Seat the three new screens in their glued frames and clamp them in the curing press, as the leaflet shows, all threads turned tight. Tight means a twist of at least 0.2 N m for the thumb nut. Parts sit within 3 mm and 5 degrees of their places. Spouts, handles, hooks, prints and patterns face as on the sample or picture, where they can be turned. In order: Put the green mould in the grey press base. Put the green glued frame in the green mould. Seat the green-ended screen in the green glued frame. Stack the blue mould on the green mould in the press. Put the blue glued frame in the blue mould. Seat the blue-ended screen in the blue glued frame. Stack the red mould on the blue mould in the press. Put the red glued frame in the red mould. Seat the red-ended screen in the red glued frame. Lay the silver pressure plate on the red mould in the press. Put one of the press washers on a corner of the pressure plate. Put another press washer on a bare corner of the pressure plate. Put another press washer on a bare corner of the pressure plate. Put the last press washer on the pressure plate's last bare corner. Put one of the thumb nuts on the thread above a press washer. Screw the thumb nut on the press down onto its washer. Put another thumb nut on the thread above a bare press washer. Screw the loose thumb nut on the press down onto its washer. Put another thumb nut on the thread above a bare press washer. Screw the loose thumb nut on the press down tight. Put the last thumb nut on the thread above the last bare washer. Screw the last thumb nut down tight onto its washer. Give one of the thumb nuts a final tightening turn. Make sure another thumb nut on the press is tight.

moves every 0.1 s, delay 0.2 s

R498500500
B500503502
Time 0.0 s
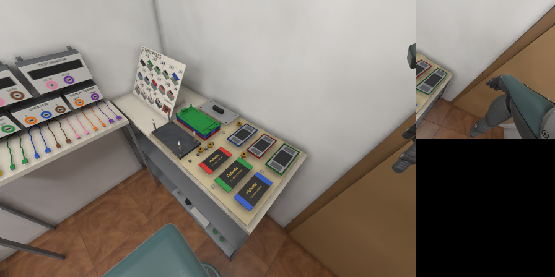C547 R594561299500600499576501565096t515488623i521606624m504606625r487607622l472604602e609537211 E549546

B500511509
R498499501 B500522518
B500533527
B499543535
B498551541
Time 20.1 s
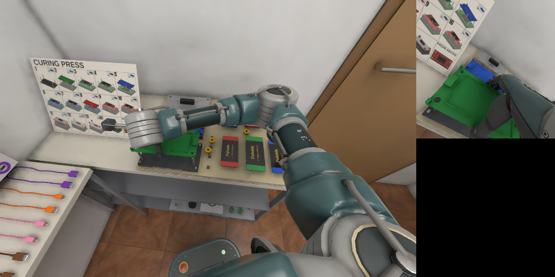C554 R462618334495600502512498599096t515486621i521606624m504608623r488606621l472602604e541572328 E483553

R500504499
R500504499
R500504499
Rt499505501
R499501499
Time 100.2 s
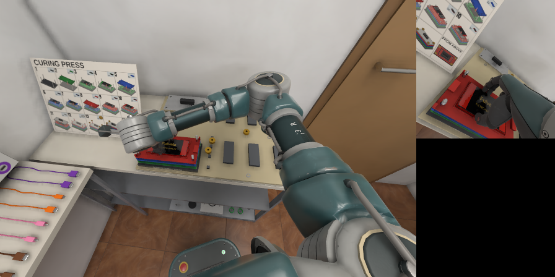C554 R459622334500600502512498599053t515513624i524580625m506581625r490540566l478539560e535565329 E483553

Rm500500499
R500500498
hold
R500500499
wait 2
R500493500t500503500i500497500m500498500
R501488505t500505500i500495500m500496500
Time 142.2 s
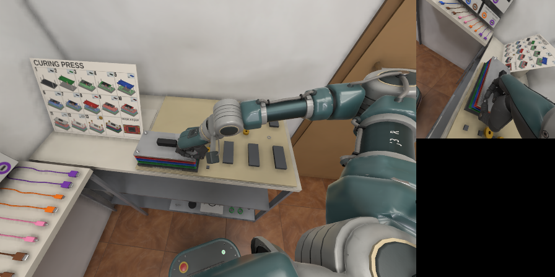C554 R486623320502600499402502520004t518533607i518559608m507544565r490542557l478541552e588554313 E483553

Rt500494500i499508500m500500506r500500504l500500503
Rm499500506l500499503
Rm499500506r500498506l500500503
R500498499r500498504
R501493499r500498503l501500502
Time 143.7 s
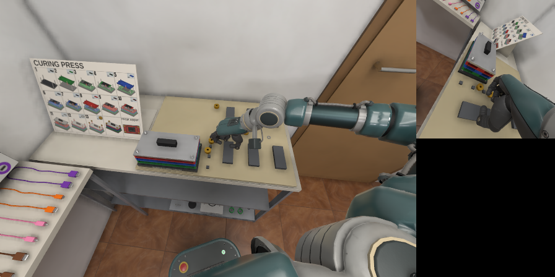C554 R521626336500600500408501538015t518526607i517567607m506544574r490541566l478539559e612556285 E483553

R555509523500508500500
R554509524501509500500
R553510523501509500500
R550509521501508499500
R543510518500506499500
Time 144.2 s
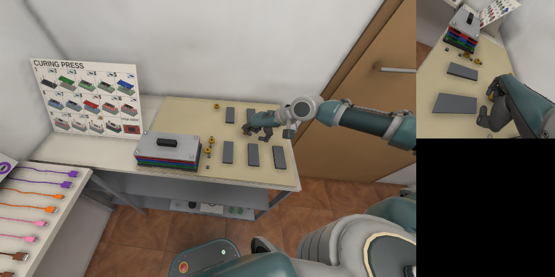C554 R549630347499600500414500552015t518526607i517567607m506544574r490541566l478539559e616556275 E483553

R526511511500504500500
R510513504
R501508500501501499500
hold
hold
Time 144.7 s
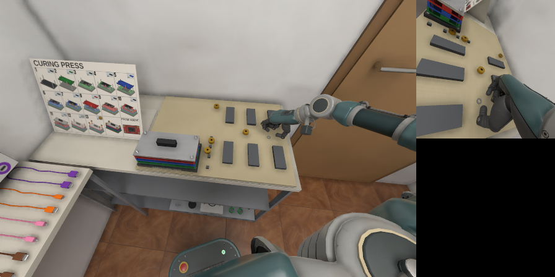C554 R567637355499600500420500560015t518526607i517567607m506544574r490541566l478539559e616556274 E483553

R499499498500500500500
hold
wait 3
R498502499
R496506499
R495510499
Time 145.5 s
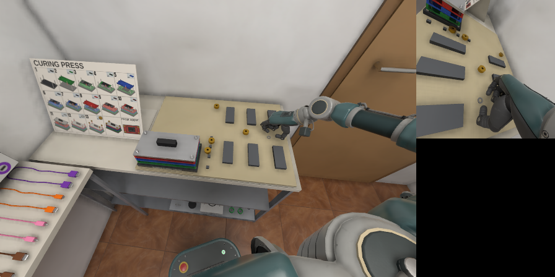C554 R567638355500600500420500560015t518526607i517567607m506544574r490541566l478539559e617556274 E483553

R495511500500500500500
R497509500
R498507499
hold
hold
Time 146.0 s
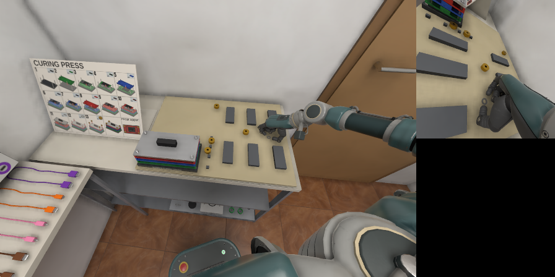C554 R566643356500600500420500560015t518526606i518567607m506544574r490541566l478539559e615557277 E483553

Rt500503500i500498501
Rt500505500i500496501
hold
R500501498i500495500
Rt500502500i501495500
Ri501495500
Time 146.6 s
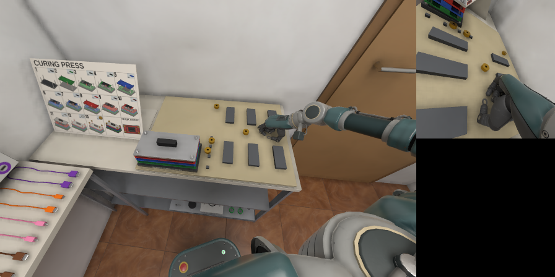C554 R565643356500600500420500560010t518530606i517565608m506544574r490541566l478539559e615557277 E483553

Rt500502500i501495500
Rt500503500i500495500
Rt500503500i500495500
Rt500503500i500495500
Rt500499499i500499499
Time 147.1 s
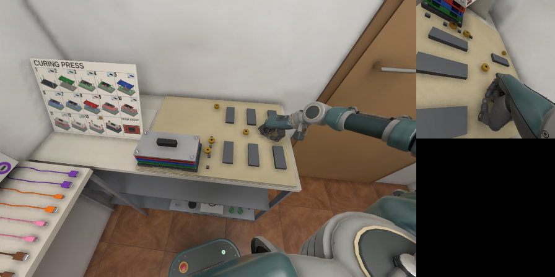C554 R566643356500600500420499560004t518533606i518559608m506544574r490541566l478539559e615557277 E483553

Rt500502498i500497498m500500498r500500498l501500498
Rm500500497r500500497
Rm500500497l501500497
Rm500500497r500500497
Rm500500497r500500497l500500498
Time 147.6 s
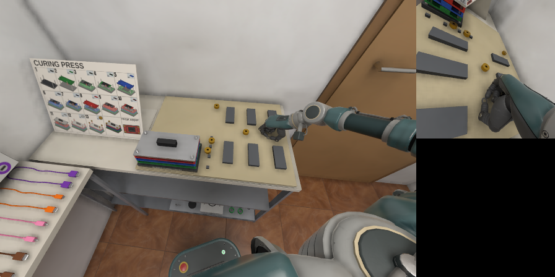C554 R566643356500600500420499560003t517533606i518559607m506544572r490541565l479539558e615557277 E483553

Rm500500497r500500497l500500498
R500500498
R500494498
R499485498m500500499r499501499l500501499
R492469498499500499500
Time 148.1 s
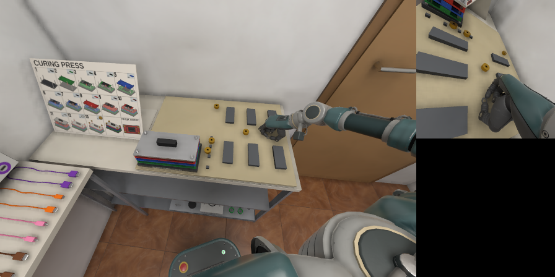C554 R566643356500600500420500560003t517534606i518559607m506544567r490540560l479540555e616557277 E483553

R484459496498500498500t500501499
R469460493498500497500m500500501l500500501
R455468490498500496500
R445479488498500496500i500498499r500500501
R442487487497500497500
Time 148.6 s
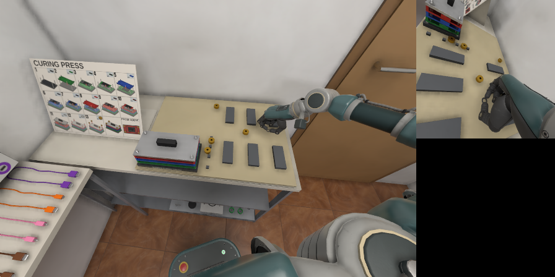C554 R556626354503600498420504560003t517534606i518559608m506544567r490541560l478541554e616555276 E483553

R440492486497500497500
R440493486498500497500e479499538
R440493486498500497500e474496540
R440492486497500497500e470497541
R440493486497500497500e464498542
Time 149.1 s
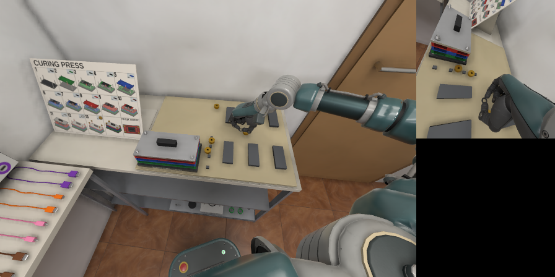C554 R525620347510599493420512559003t517534606i518559608m506544568r490541561l478540555e606555295 E483553

R440493486498500497500e459497541
R440493486498501497500e453497540
R440493486498501498500e449497536
R440493486498500498500e446497532
R440493487498500497500e443494528
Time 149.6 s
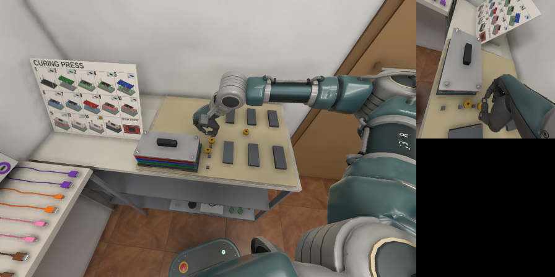C554 R492617340516598488422520559003t517534606i518559608m506544568r490541561l478540555e582553317 E483553

R440493487498500497500
R440493486497500497500
R440493486497500497500
R442495486498499497500
R448502488499499497500e443498502
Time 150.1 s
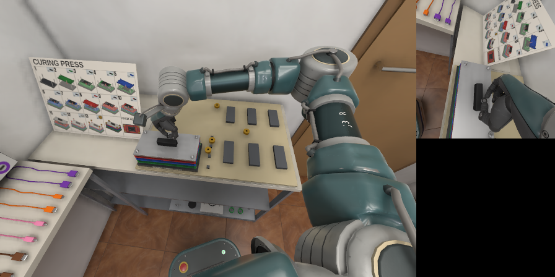C554 R463613334521596484423526558003t517534606i518559608m506544568r490541561l478540555e555551328 E483553

R458509490499500498500
R475513494499500499500
R491515497
R499509499
R501503499
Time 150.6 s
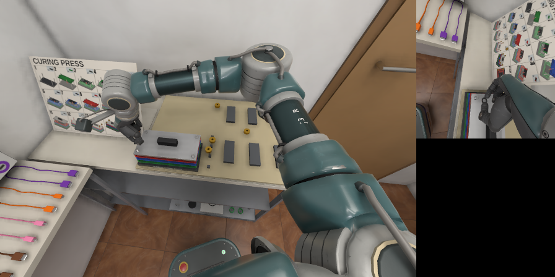C554 R440614329526595481424532556003t517534606i518559608m506544568r490541561l478540555e529551329 E483553

hold
hold
hold
R499500498
R498502496500501500500
R497503495
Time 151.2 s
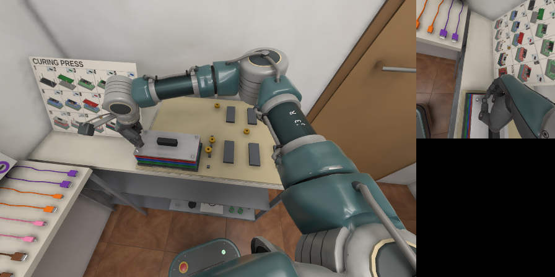C554 R439617329525595481424532556003t517534606i518559608m506544568r490541561l478540555e528553329 E483553

R497504495
R498504495
R499504497
R500504498
R500504498
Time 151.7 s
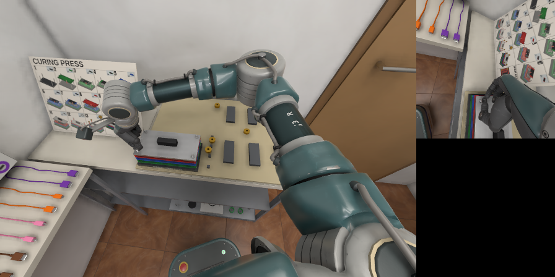C554 R438619327525595480424532557003t517534606i518559608m506544568r490541561l478540555e527553329 E483553

R501502498
R502501498502500502500
R502500497505500505500
R502500497508500510500i500497499
R501501497510500513500
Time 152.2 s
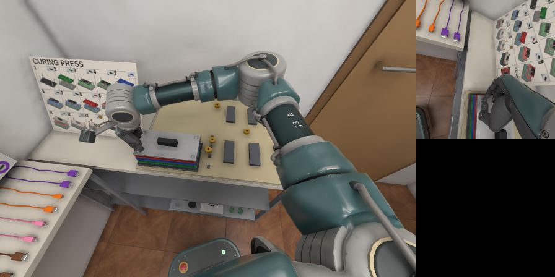C554 R439620327522596484423527558003t517534605i518559608m506544568r490541561l478540555e530554329 E483553

R501501498510500514500l501500500
R500501498509500512500t500501500r500500499
R499501498505500507500t501502499i501496498m500500499r500501499l501500499
hold
Rt500501500i500497499
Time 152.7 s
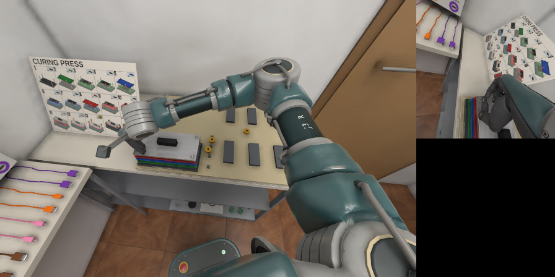C554 R438621327502600499420502561003t517534606i518559608m506544567r490541560l479540555e538558330 E483553

Rm500500501
Ri500498499m500500501
R499501498t500501500i500499500m500500501
Rt500500499i500501500m500500499e499499500
R500502499t500498500i500502500
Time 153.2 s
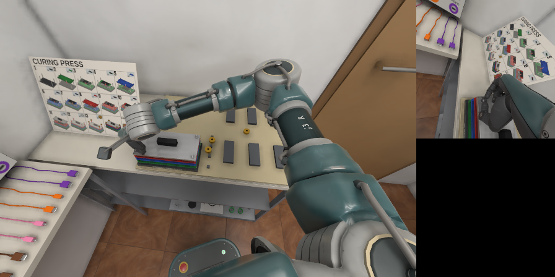C554 R438621327501600499420502560003t517534606i518559608m506544567r490542560l479540554e538558330 E483553

Rt500497500i500503500
Rt500494501i499506500m500500502r500500502l500500502
Rt500494500i499507499m500500505
Rt500496500m500500506r500500503l500500503
Ri500503500m500500505
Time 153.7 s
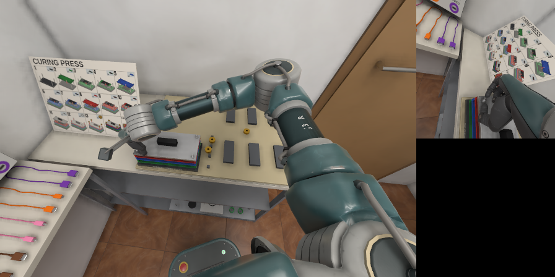C554 R438622327501600499420502560011t517528606i517565608m506543569r490542561l478540555e538558330 E483553

R499499499r500500502l500500502
R499496499r500500502
R500492499
R500487498r500499501l500499501
R500484498r500499501
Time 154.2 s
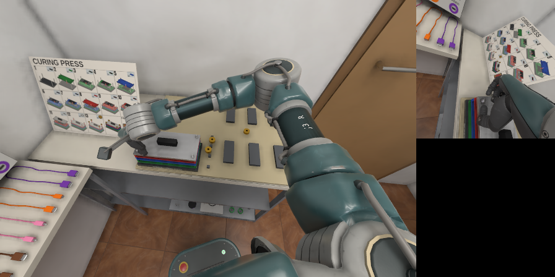C554 R438621327501600499420502560014t517527606i517568608m506543574r490542564l478540558e538558330 E483553

R500486499
R500491499r500499501l501500501
R499496499
hold
hold
